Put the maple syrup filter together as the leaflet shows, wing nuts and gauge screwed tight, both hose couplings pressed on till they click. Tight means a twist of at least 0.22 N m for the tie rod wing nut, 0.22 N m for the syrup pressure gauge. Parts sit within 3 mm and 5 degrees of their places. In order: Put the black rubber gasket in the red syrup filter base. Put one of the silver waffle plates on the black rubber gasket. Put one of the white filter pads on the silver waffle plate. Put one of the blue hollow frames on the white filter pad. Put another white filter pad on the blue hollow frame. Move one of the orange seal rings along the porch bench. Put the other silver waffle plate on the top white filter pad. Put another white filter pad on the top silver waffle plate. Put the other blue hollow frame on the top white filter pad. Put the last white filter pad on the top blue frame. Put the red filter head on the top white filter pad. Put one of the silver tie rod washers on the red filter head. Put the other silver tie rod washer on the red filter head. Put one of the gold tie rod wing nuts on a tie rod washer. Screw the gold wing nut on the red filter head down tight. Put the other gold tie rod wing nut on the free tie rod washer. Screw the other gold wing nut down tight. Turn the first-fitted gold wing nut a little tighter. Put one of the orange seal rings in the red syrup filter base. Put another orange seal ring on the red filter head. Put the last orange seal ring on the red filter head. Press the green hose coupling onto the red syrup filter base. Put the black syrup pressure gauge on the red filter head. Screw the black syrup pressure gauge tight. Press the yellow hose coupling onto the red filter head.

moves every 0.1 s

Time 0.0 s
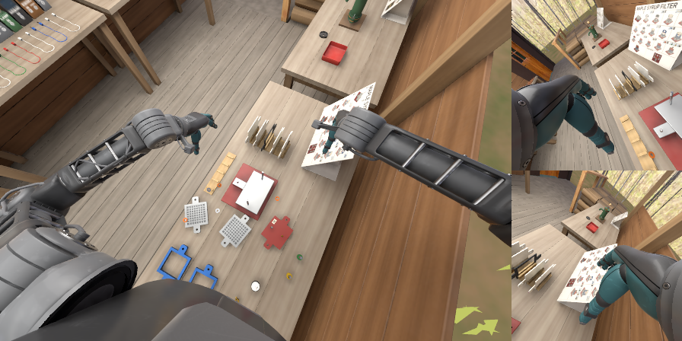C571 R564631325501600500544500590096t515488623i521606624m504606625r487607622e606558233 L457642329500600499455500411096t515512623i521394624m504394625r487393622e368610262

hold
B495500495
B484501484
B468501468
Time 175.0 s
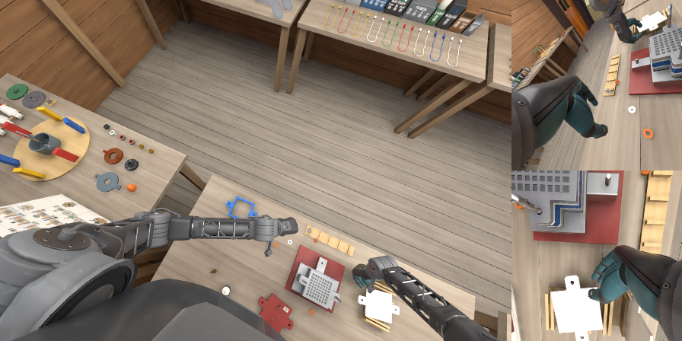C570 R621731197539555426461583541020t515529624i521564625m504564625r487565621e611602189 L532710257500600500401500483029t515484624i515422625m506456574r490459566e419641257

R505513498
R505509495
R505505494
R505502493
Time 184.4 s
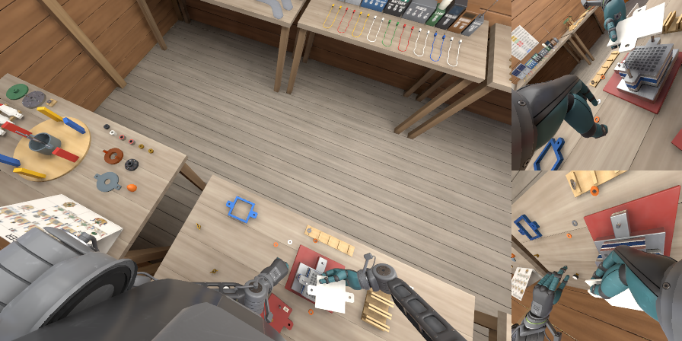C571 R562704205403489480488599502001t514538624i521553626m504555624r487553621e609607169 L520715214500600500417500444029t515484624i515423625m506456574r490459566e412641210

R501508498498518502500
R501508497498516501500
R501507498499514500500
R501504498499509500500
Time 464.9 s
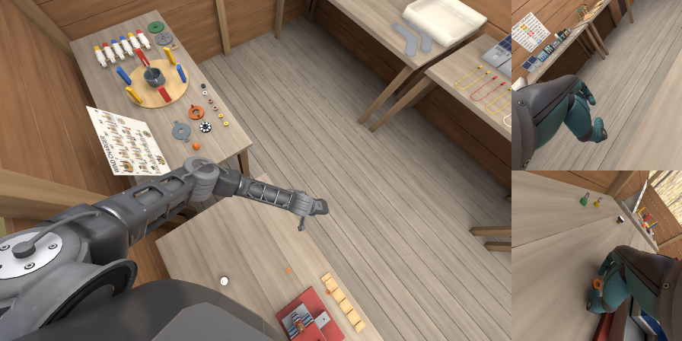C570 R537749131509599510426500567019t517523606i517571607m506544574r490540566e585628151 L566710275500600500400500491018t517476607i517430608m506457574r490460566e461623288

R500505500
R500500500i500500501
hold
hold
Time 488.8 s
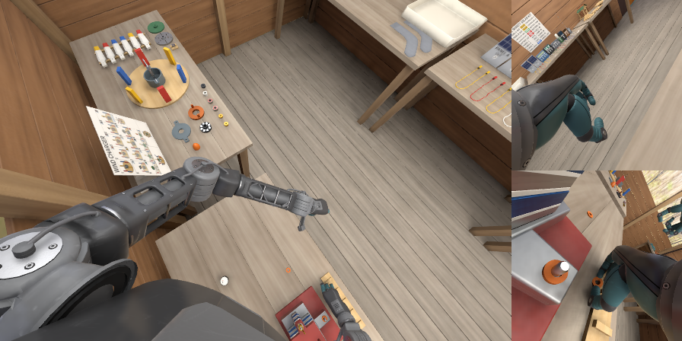C570 R588749189525595517445500583008t517529607i518561608m506544574r490540566e606615164 L566710275500600500400500491018t517476607i517430608m506457574r490460566e461623288

Rt500501499i500498499
Rt500502498i500497498m500500497r500500498
R500501500r500500497
Rt500501499i500498499m500500497
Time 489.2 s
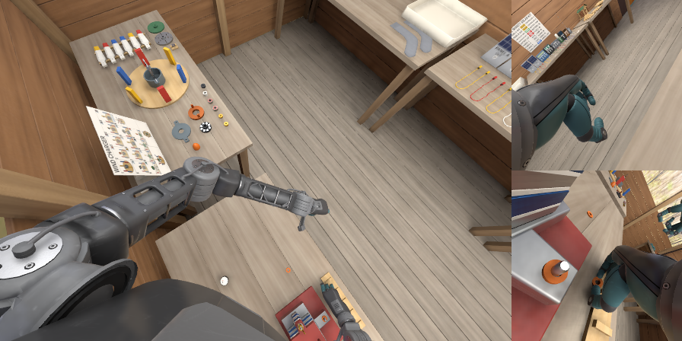C570 R588749189525595517445500583007t517530606i518561608m506544571r490541563e606615164 L566710275500600500400500491018t517476607i517430608m506457574r490460566e461623288

Rm500500497r500500497
Rm500500497
Rr500501498
R500499500 L499500498
R500496500 L496500488
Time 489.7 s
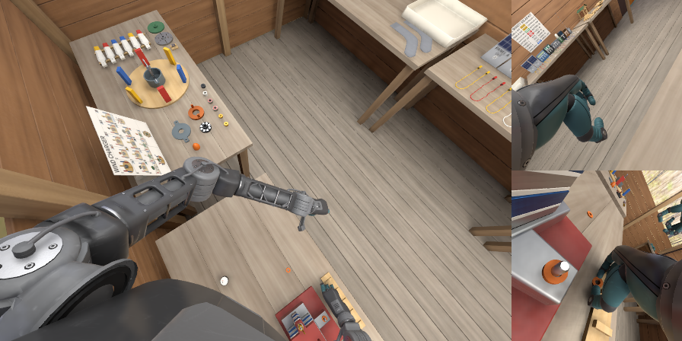C570 R588749189525595517445500583008t517529606i518561608m506544568r490541561e606615164 L566710275500600500400500491018t517476607i517430608m506457574r490460566e460623288

R500491500 L492501475
R500483499 L487501459
R500476498 L483501448
R495468492499500502500 L482501442500501500500e486518483
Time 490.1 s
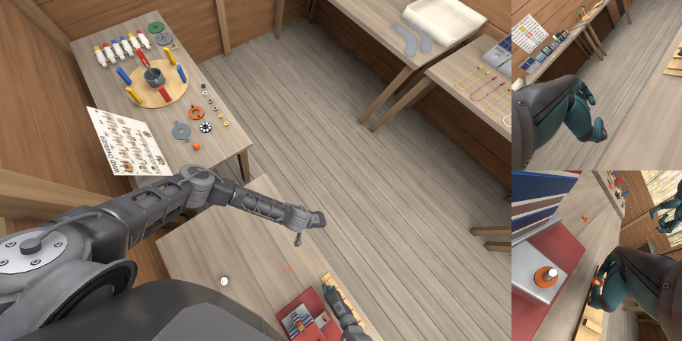C570 R588743189526595517445500583008t518529606i518561608m506544568r490541561e610609161 L561710259500600500400500491018t517476607i517430608m506457574r490460566e455629283

R488461485498500504500 L481501442e489516482
R482457476497500506500 L481501442e490516479
R477457469495500507500 L480502440e491516475
R473460464494500509500 L481501441500501500500e493516473
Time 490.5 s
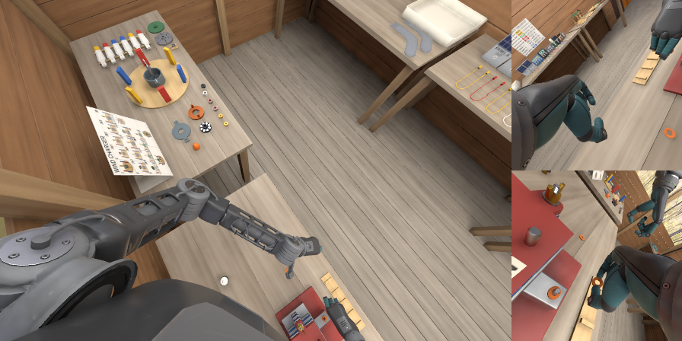C570 R581725180519597512445500584008t518529606i518561608m506544568r490541561e615593154 L553710235500600500400500492018t517476607i517430608m506457574r490460566e451636274

R471464463495500509500t500503499i501496498m500500499r500500499 L481501441e494515472
R470470461495500510500i501495498 L481502442e495514471
R470477462494500510500t500503499m500501498r500501498 L481502442e496512469
R477486470495500508500m500501498 L482501443e497510468
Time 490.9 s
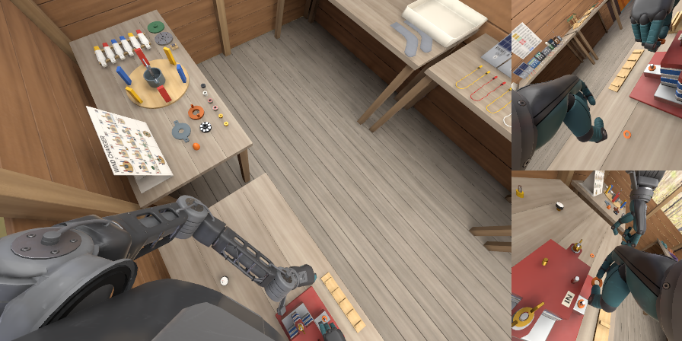C570 R568712163505600503445500584006t518530607i518560608m506544567r490542559e617582149 L545711210500600500400500493018t517476607i517430608m506457574r490460566e449642262

R483494480497499506500 L482501447500501501500e498509469
R491498489t500501499i501497499 L486501460e499506476
R496499495499500501500i500497499m500499501r500499501 L491501474e499503484
R499500499 L496500487e500501491
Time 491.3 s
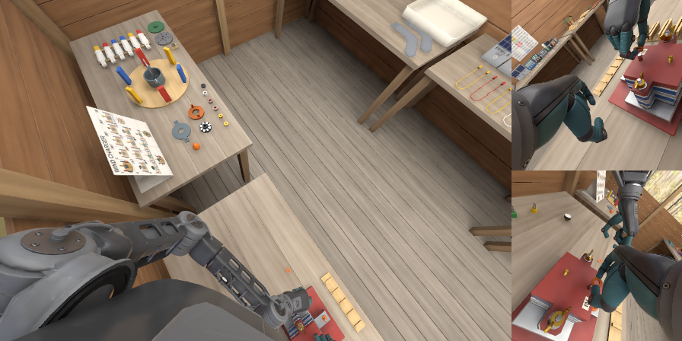C570 R563710157500600501445500583007t518530607i518560608m506544566r490542559e616582148 L540711192500600500400499494018t517476607i517430608m506457574r490460566e448644251

Rm500500502 L498500493e500501496
hold
hold
hold
hold
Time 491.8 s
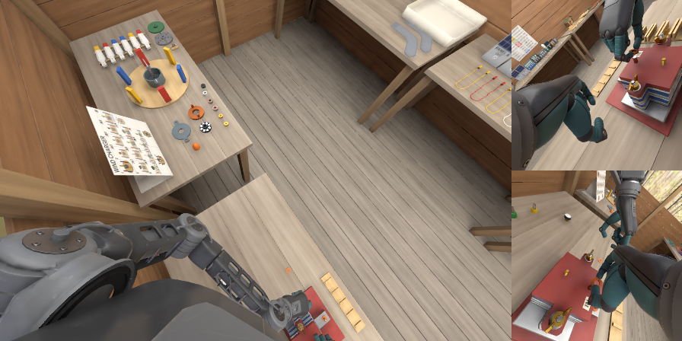C570 R563710157500600500445500583007t518530607i518560608m506544568r490541559e616582148 L539711191499600500400499494018t517476607i517430608m506457574r490460566e448644250

hold
R500501501496500500500
R500502501491500500500
R500502502489500499500
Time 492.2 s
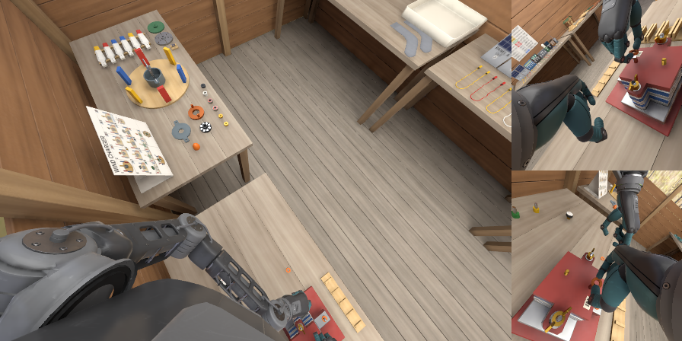C570 R563711157501600492445507583007t518530607i518560608m506544568r490541559e617581149 L539711191499600500400499494018t517476607i517430608m506457574r490460566e448644250

R500502502488500499500
R500502502488500500500
R500502502489500500500
R500502501489500499500
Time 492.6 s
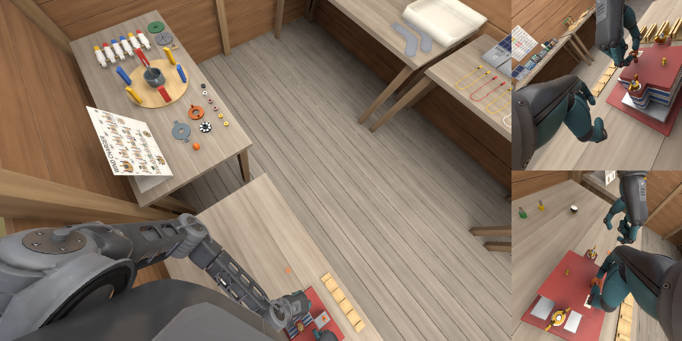C570 R563712157502597476445521581007t518530607i518560608m506544568r490541559e617580149 L539711191499600500400499494018t517476607i517430608m506457574r490460566e448644250

R500502501491500499500
R499500501494500500500
R499500500
hold
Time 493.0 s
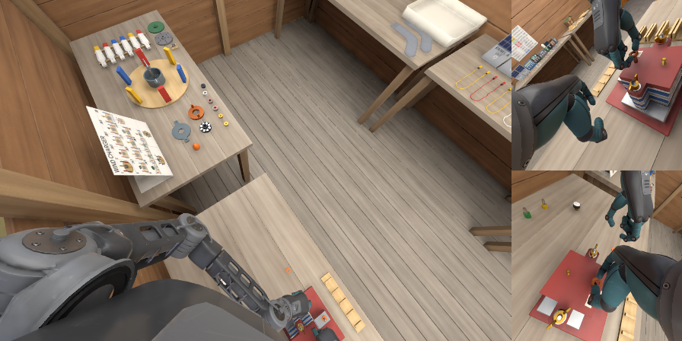C570 R563712157502595469445527579007t518530607i518560608m506544568r490541559e617580149 L539711191499600500400499494018t517476607i517430608m506457574r490460566e448644250

hold
hold
R501501500498500500500
R501503500494500500500
R501503500492500500500
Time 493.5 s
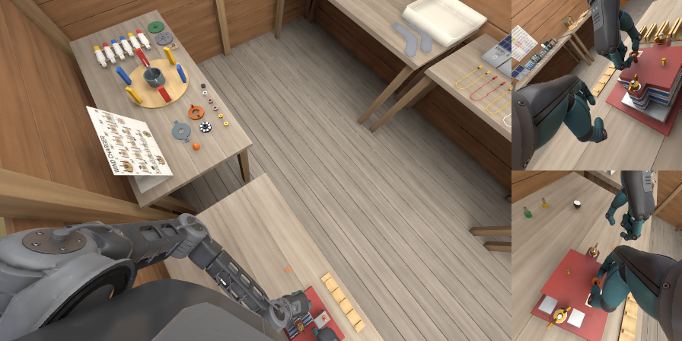C570 R564713157502594465446531578007t518530607i518560608m506544568r490541559e617581150 L539711191499600500400499494018t517476607i517430608m506457574r490460566e448644250

R500503500492500500500
R500504499494500500500
R500505500
R500505499t499502498i500498500r500500501
